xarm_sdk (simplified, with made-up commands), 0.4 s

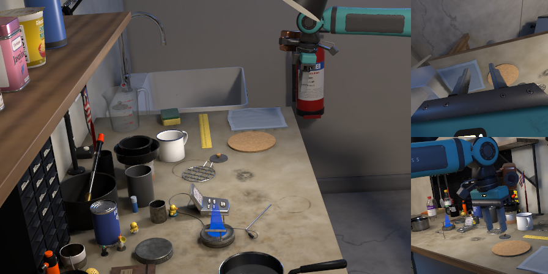R 730 -218 1058, 13 0 -99, 0 100 0, 43. Camera 973 1581 1672, 5 -92 -40, -100 -2 -7
arm.set_servo_cartesian([729.8, -218.1, 1057.9, -179.9, 7.4, 180.0])
arm.set_gripper_position(329)

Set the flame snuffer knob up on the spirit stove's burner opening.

arm.set_servo_cartesian([816.3, -135.4, 1052.5, -179.7, 17.4, 179.9])
